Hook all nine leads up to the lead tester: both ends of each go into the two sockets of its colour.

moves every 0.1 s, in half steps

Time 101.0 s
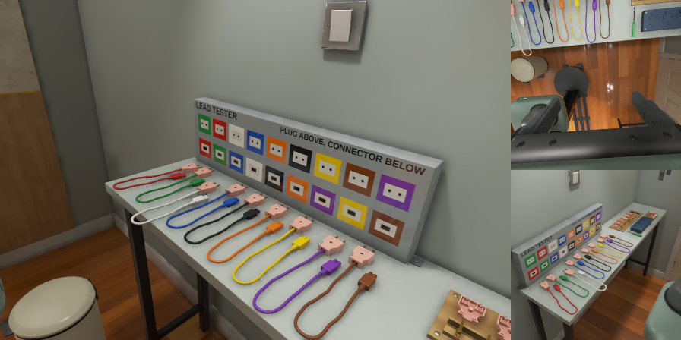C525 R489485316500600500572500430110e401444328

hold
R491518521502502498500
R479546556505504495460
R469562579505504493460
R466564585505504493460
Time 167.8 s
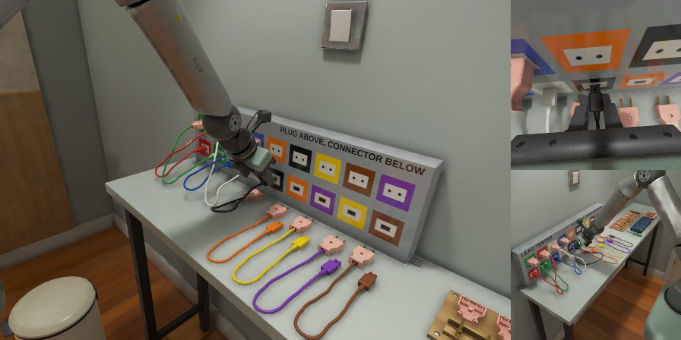C525 R510587422544577546572500431019e443471357

R512502516
R518500518
R520502522502500498500
R523504527504500496500
R520504522
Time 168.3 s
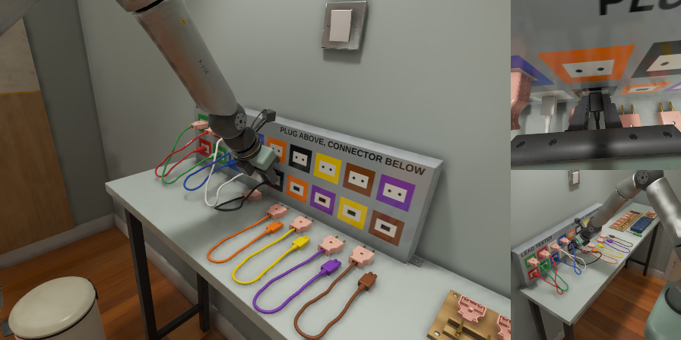C525 R512587425543578545572500431020e445473358

R518504520
R509502509502500498500
R500500500500500498500
R498498498
R498498498500500500500
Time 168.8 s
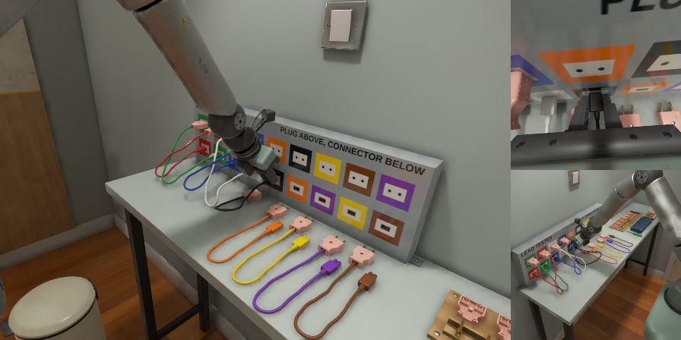C525 R512587425544578545572500431019e444472358

hold
hold
R498498498500500500512
hold
hold
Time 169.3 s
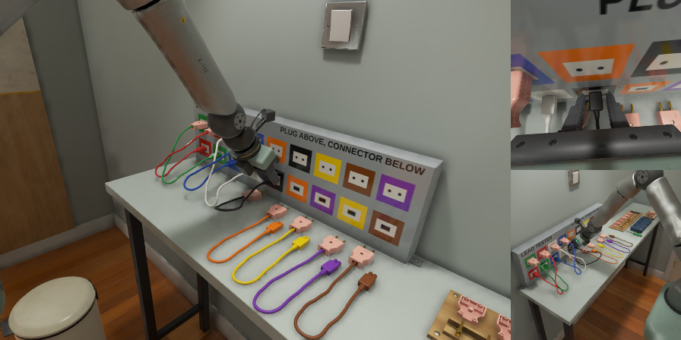C525 R512587424544578545572500431031e444472358

hold
R498498498
R487478486
R477460469
R480474443498500502500
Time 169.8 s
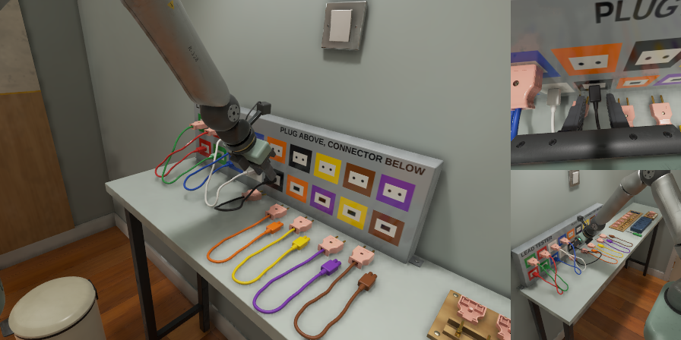C525 R509582419544578545572500431031e441468354

R491502422495500505503
R498520411493500507500
R500526409493500507500
R502530410493500507500
R504532414493500507500
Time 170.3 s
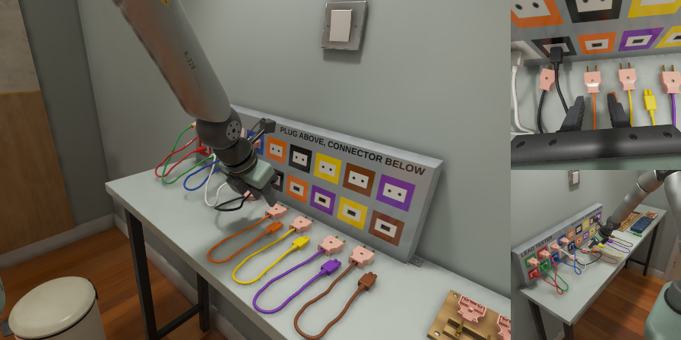C525 R509588395539583540572500430034e445466337

R509538439495502505500
R514542467
R512530487498500502500
hold
hold
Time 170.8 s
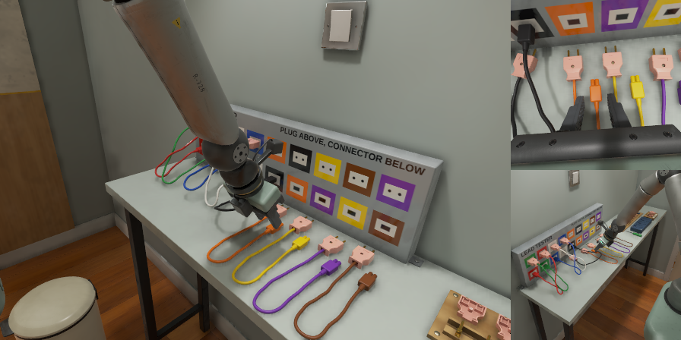C525 R511595388537585538572500430034e450470332

hold
R505514507
R513528514
R513532514
R511524509
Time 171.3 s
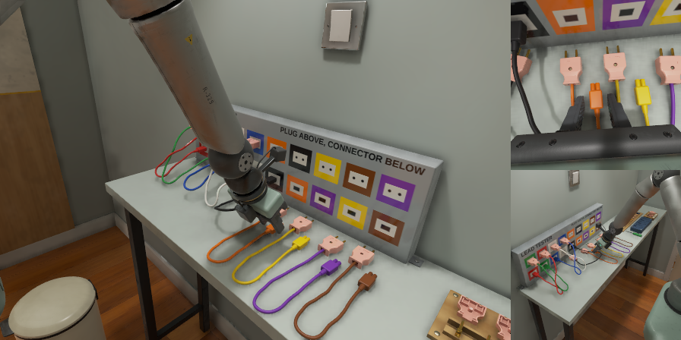C525 R513600391537585538572500430034e453474336

R505512507
hold
hold
R500500498500500500465
hold
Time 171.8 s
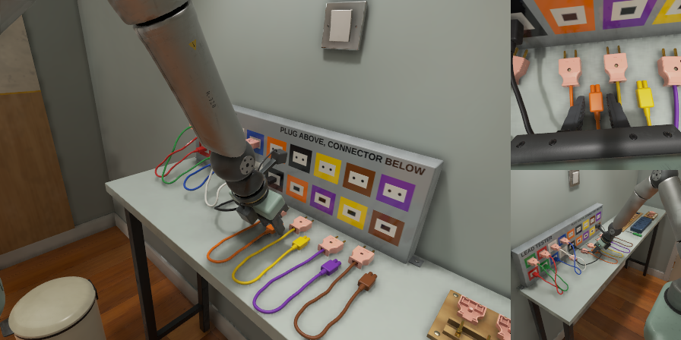C525 R514601391537585538572500430020e454475337

hold
hold
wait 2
R489500509500486500500
R480498518500472500500
R476498519500466500500
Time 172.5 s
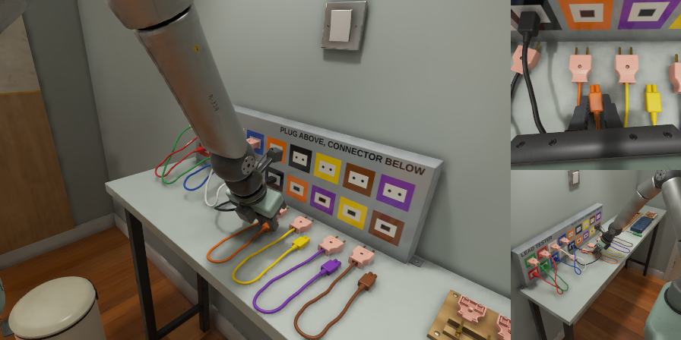C525 R511601393532585543580500441020e456476332

R477496522500466500500
R483482522502474500500
R495466524502488500500
R515458524500508500500
R535456526500526500500
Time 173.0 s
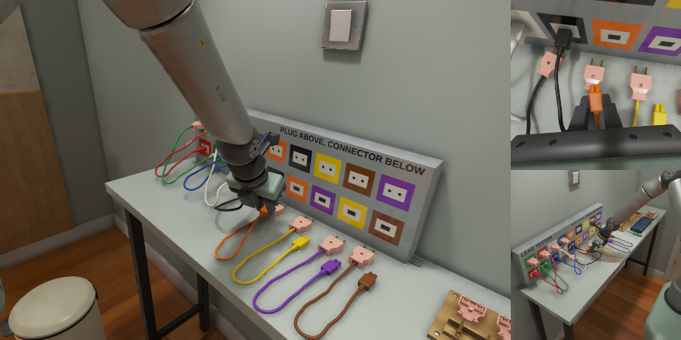C525 R511593400528585546586500448020e458478323

R547460532500536500500
R552470534500536500500
R546482534500524500500
R537490528500512498500
R520496516
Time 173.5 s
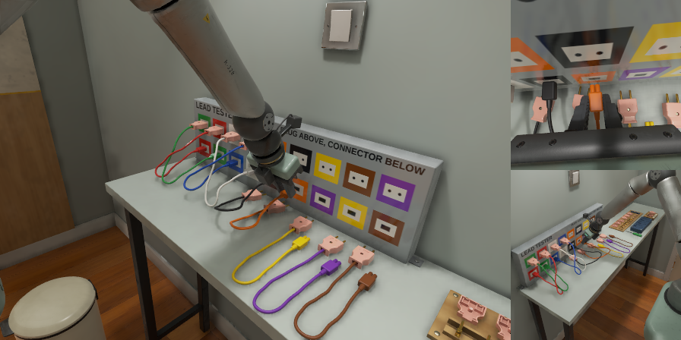C525 R522587407537585539572500431019e453475340

hold
hold
hold
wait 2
R502502500500500502500
R504502502
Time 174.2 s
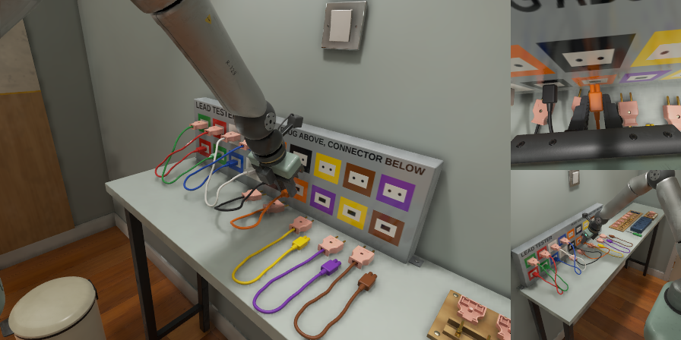C525 R523587408537585538572500431019e454475340

R507502507
R511500511
R514500516
R518502520
R519506526502500496500
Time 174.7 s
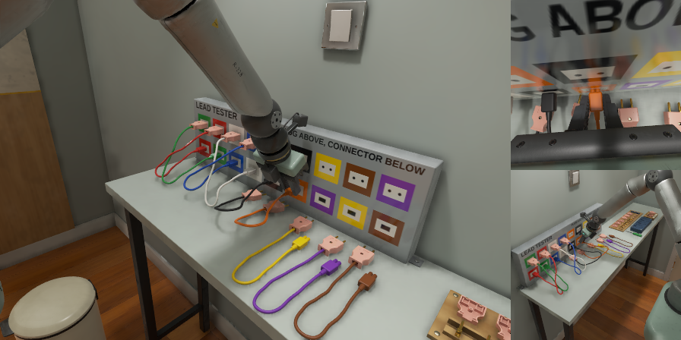C525 R525587411536585538572500430020e455477341

R521508529
R519508528504500496500
R516506522
R507504509502500498500
R498502498500500500500
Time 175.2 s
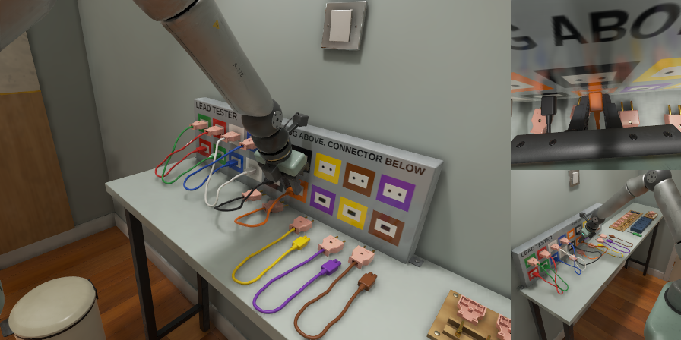C525 R526587412537585538572500430020e455478343

R496500496
hold
hold
R496500498500500500512
hold
hold
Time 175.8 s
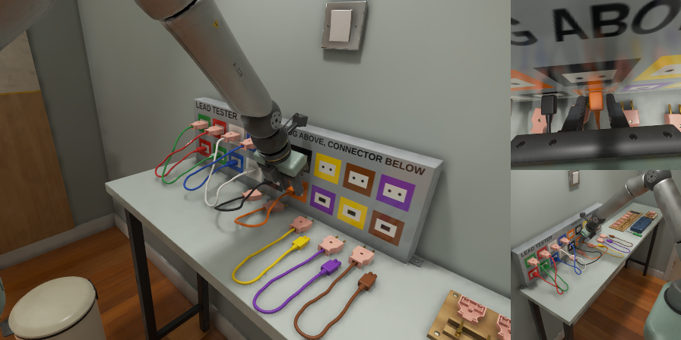C525 R525588411537585538572500430032e455477342

hold
R495488493
R484466484
R464466478495504505500
R444494481491510511500
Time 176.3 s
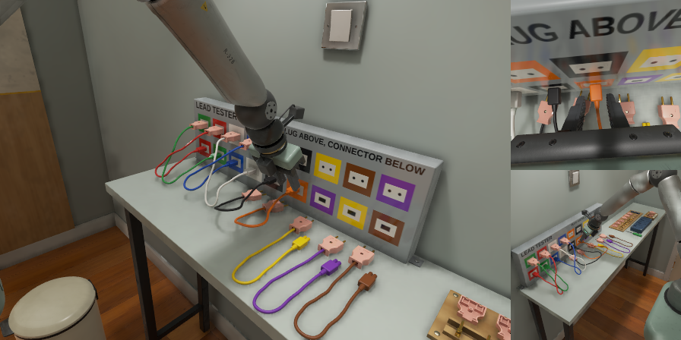C525 R521582408536586536571500429032e451472340

R435524490486514515480e472482533
R438544495484514516500e483498542
R457550503488510513500e493510545
R478546518495506507500
R494532517498502502526
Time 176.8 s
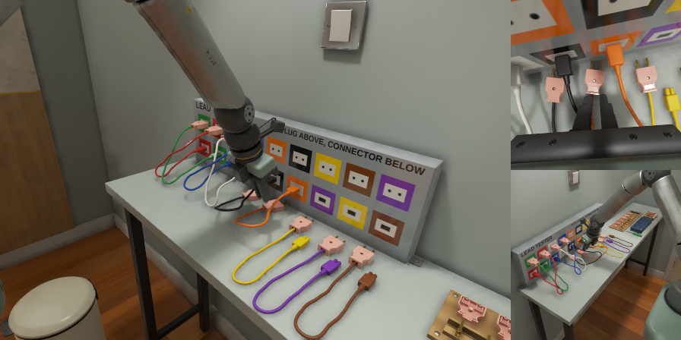C525 R508593408529593524563500422012e447472351

hold
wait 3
R500500502
hold
hold
R505516507502508500500
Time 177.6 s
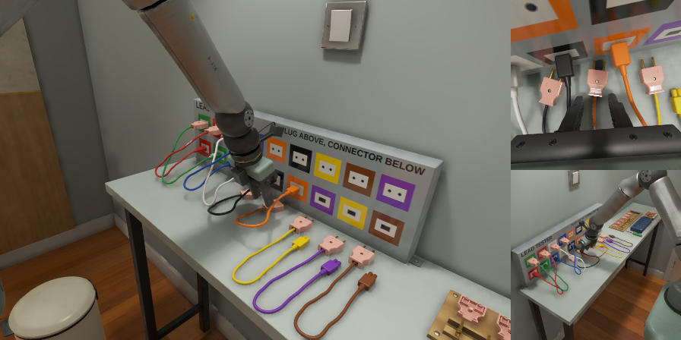C525 R508594409529593524563500423037e447473353

R511532511502516500500
R513534512500514502500
R511528509500510500500
R507520507
R504512504498502500463
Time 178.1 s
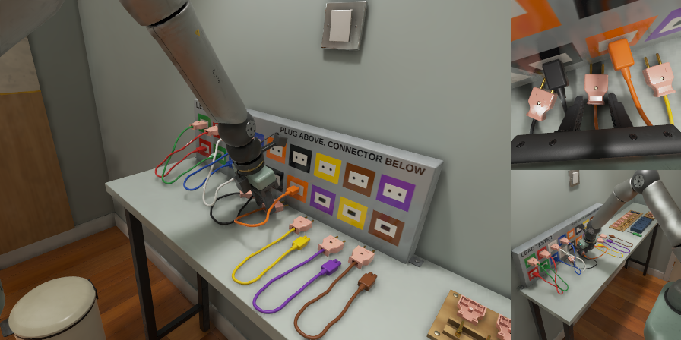C525 R510600411531592522556501417037e448477359

hold
hold
hold
hold
hold
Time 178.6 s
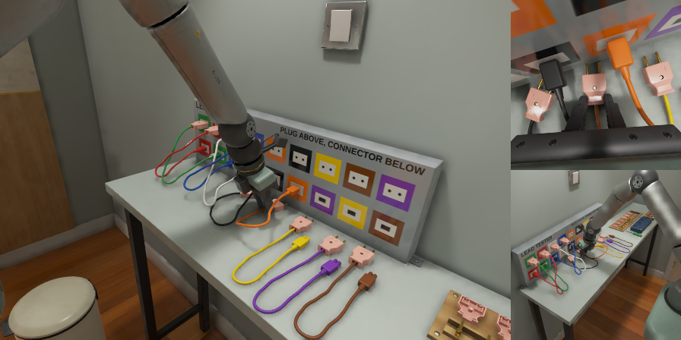C525 R510601411531593521555500416025e448478360

R484490484500496500500
R466474462500492500500
R463444457500492500500
R468422478500492502500
R477414503500490502500
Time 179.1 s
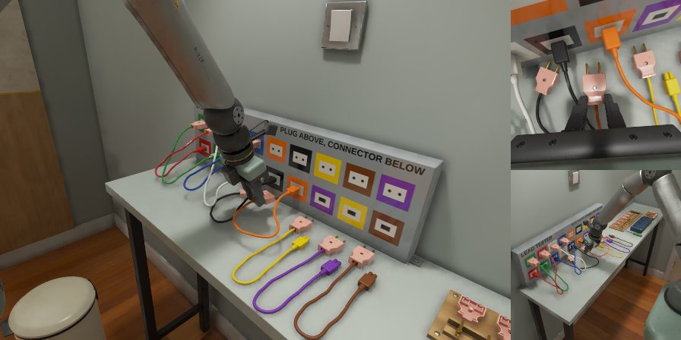C525 R503590404530593523560500420025e442467350

R489416523500486500500
R496420536500482500500
R499426540500480502500
R508448537500486502500
R516472532500492500500
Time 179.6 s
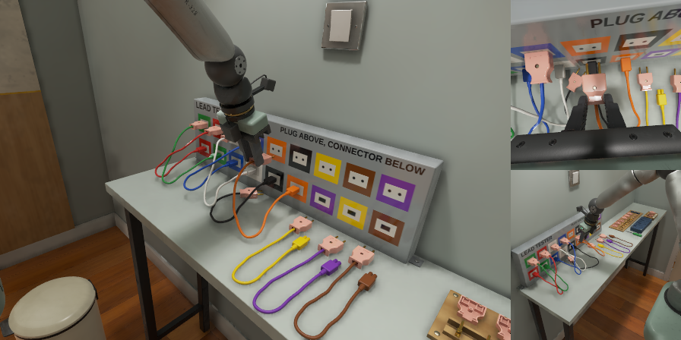C525 R501570412526593526570501429025e438462342

R512490519
hold
R500500500
hold
hold
R502500500
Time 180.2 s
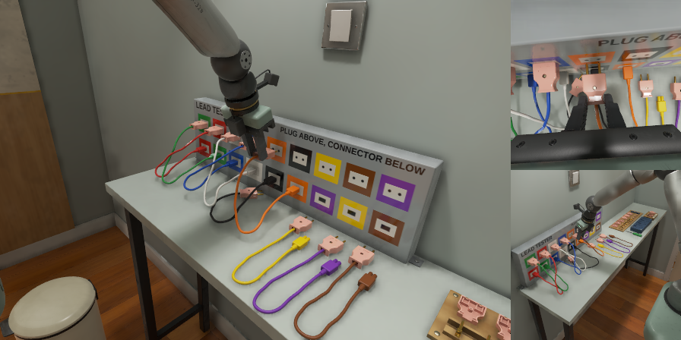C525 R503568415525593527572500431025e439463343

R504502502
R507502507
R511500511
R515500514
R516500516
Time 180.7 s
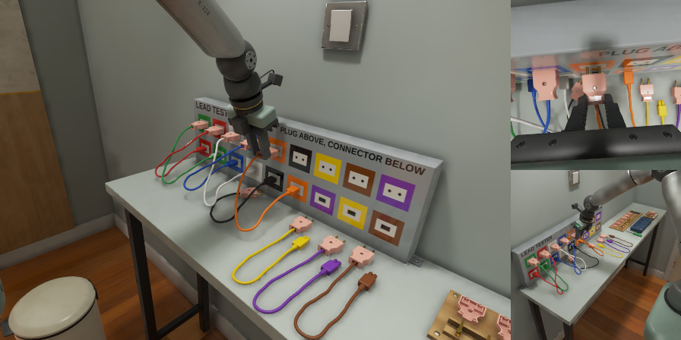C525 R506568417525593527572501431025e441464345

R518502520e517516506
R523504525502500496500
R525504527505500495500
R530506534
R530506534507500493500
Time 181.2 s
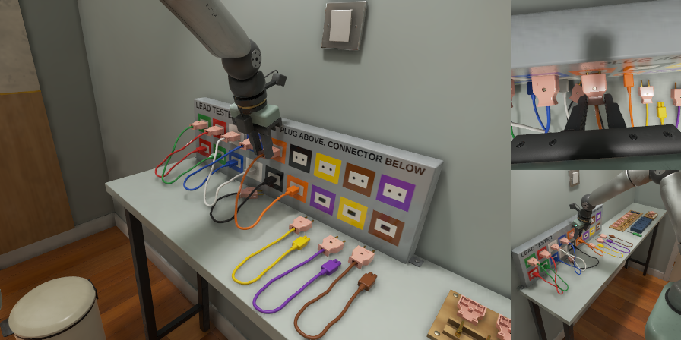C525 R507568419524594525572500431026e444467346

R527506531
R511502513507500495500
R500498500504500496500
R498498498
R498498498502500498500
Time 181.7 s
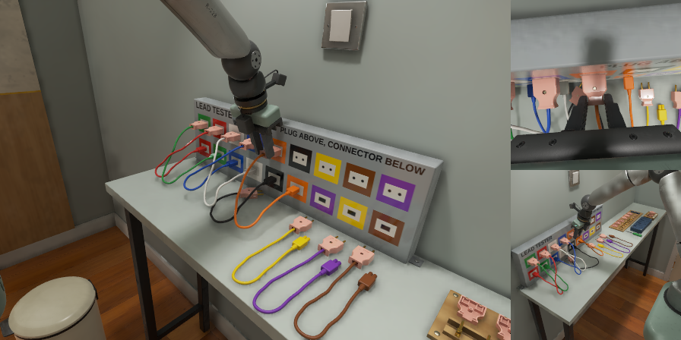C525 R508568420525593526572500431026e443466346

hold
hold
R498498498502500500512
hold
hold
hold
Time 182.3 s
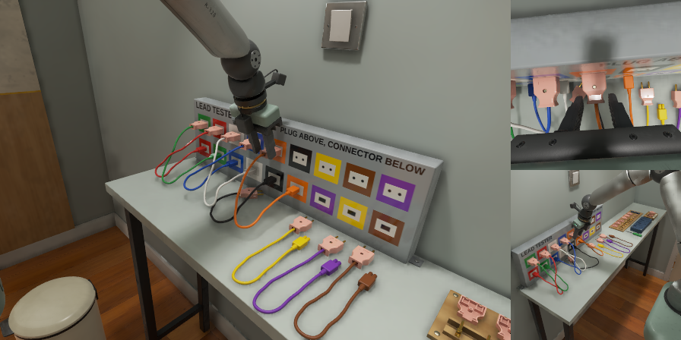C525 R507568419525593527572501431038e443466345

R498496498
R491470493
R481442488500504498500
R468440498503514494500
R458454515503524490474
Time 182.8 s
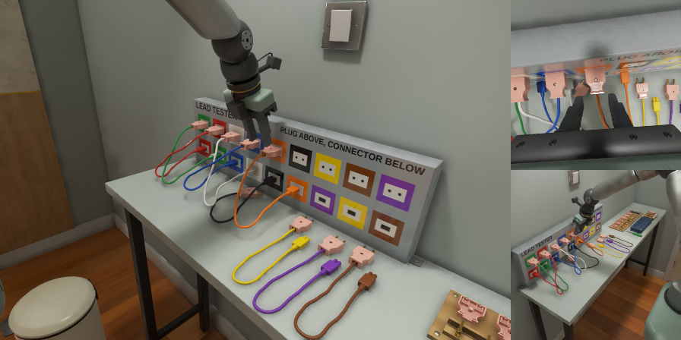C525 R503558418528592526569500427038e435460343

R455470525504530486500
R453482525506534487500
R453492525506534487500
R455496525506532487500
R455496525506532487500
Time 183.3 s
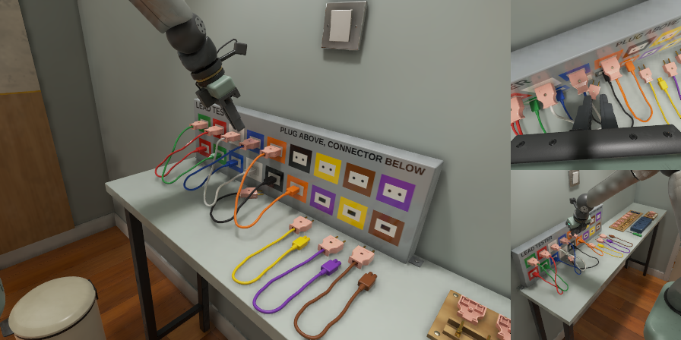C525 R490554425547586519543497410012e416453354

R455498523505534489500
R453504525505534489500
R453510525504534486500e467508540
R453524523504534486500
R455544523506532487500
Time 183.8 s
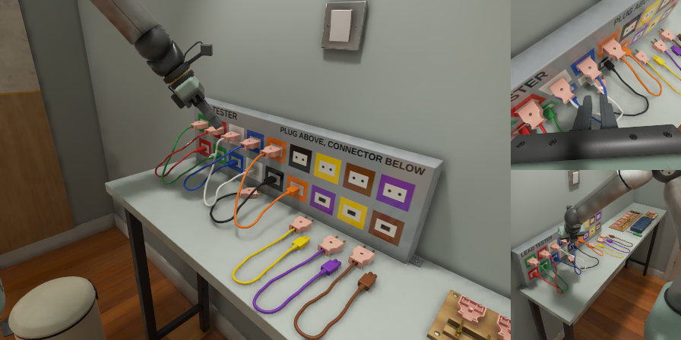C525 R479555431560580507516497401012e405455366

R463568520505528489500
R478584514503522492500
R503586506502514496500
R526580503502508498500
R542572499
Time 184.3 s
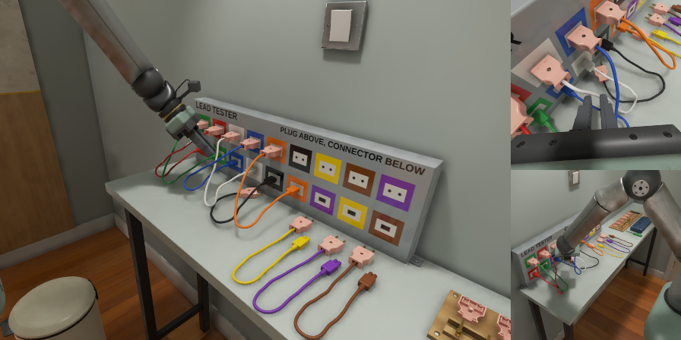C525 R475577434566575497495500400012e404467384

R551564498
R553560496
R551558494
R540546483
R528532471500500500530
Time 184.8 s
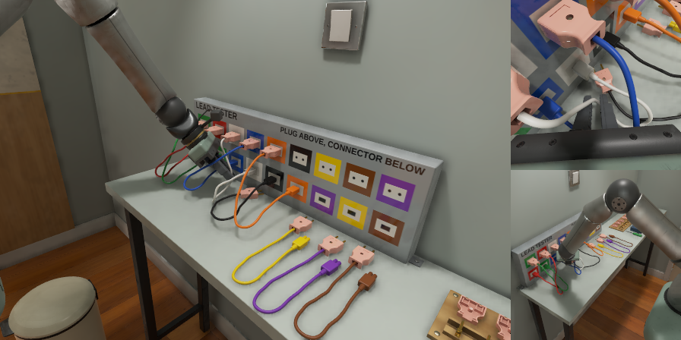C525 R488592433566575497495500400012e411478393

R515518476
hold
hold
R500500500
hold
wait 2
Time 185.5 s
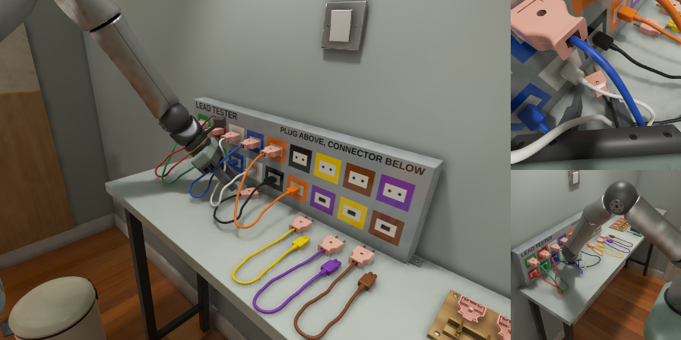C525 R490595430566575496494500400042e411479394

R513510491501490490500e484512516
R524520485500482484500e466526532
R523526489499488490500e478532532
R525524495
R518516500
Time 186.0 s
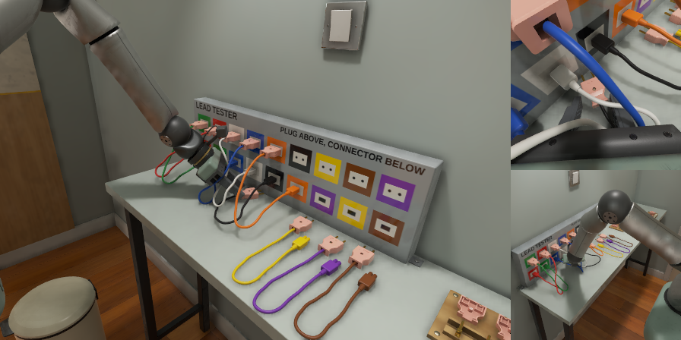C525 R495600428572569502503500400042e408485399

R506506499
hold
R500500500500498500460
R500502500500498500460
R500502500502500500460
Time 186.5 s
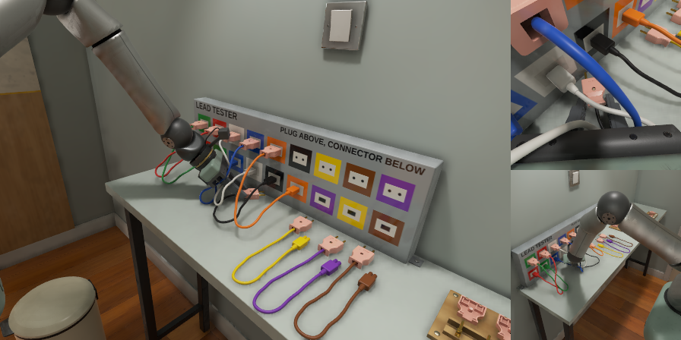C525 R495600428572569502504500400026e408485400

R504502502500500500490
R502502500500500500490
R502502500500500500490
hold
hold
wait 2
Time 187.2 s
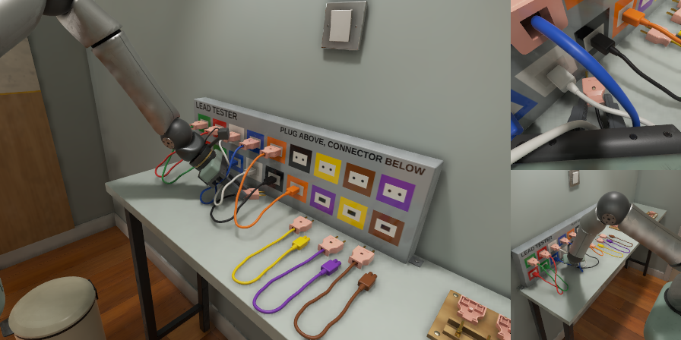C525 R496600428572569503503500400025e408486400

R480494502500484500500
R456490501500468502500e499460472
R442484499500464502500e535442444
R441478501502464500500e546440431
R429456504502470500500e529434423
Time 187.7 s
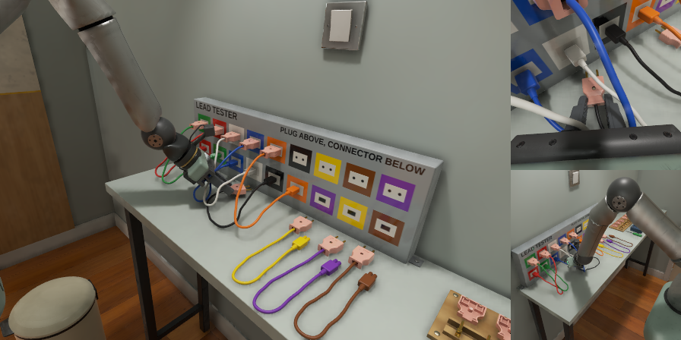C525 R486598428570570518525500403025e412475390

R421434503500476500500e503428420
R419424501500482500500e472430428
R419424501500484500500e449436436
R428420498500484500500e439438433
R447414492500484500500
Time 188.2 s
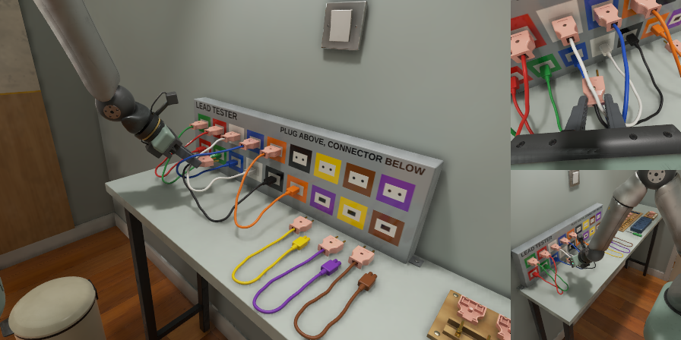C525 R463577428564569534546500411025e404457370

R488414481500488502500
R530422465500490502500
R564440455500492502500
R584464449500492500500
R590482450500492498500
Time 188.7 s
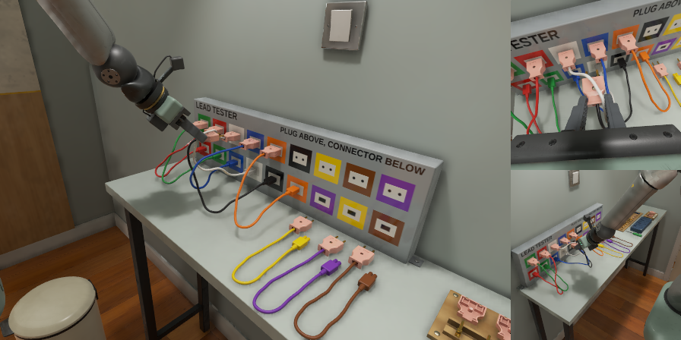C525 R472559419559570540556501417025e401448351

R588492450500494498500
R578498457500494500500
R563500463500494500500
R557498464
R555498462502498500500
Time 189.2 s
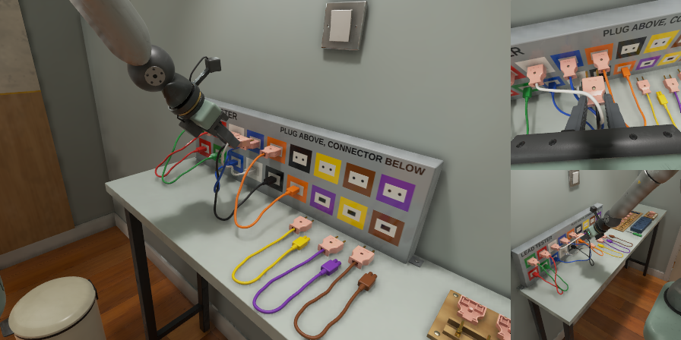C525 R489559411556570544562500421025e414449343

R561500459500496500500
R572502452500498498500
R579506447502500498500
R587520448502500498500
R597534447502504496500e582548449
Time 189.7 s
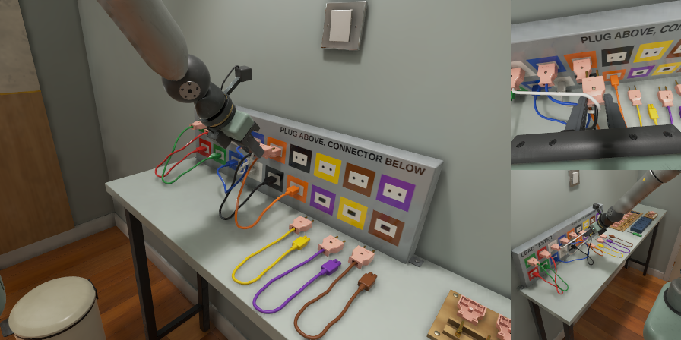C525 R503563406549571550570502429026e433456328

R593530461e563542477
R579516475e538528504
R566504469e515512514
hold
R543496459
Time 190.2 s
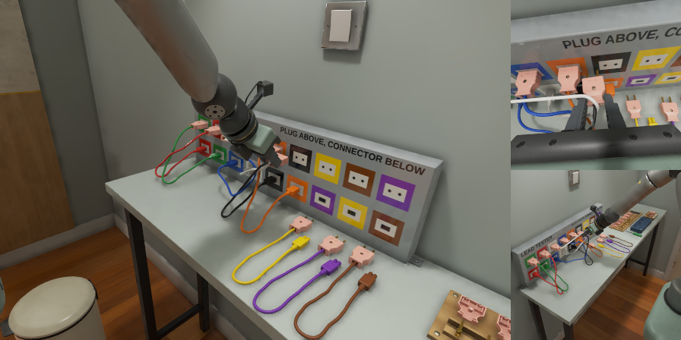C525 R511568408548570552572503430026e443463326

hold
R545496457
R548496449499518494500
R552494438497520494500
R560494431497524494500e495496495
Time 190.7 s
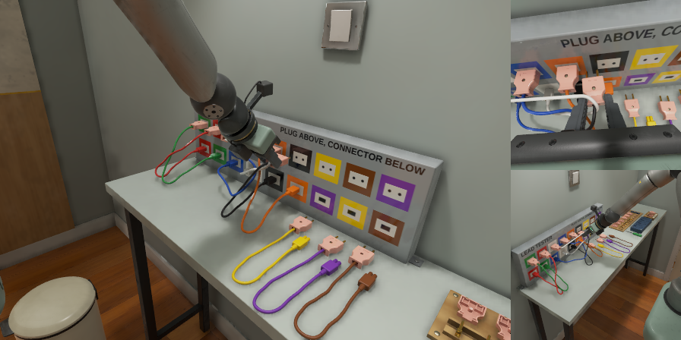C525 R511568407549571552571502430026e443463325

R569494427497526492500e499498492
R505500495500500500500e500500500 B500500500
Re498498504
R518500480
R522498480500508498500
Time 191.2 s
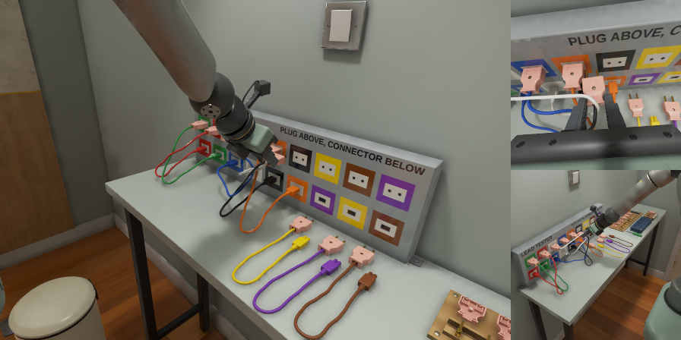C525 R510568408547571553573503432026e444463324

hold
hold
R507498475498524496500
R492496469499540494500
R485496470497544494500
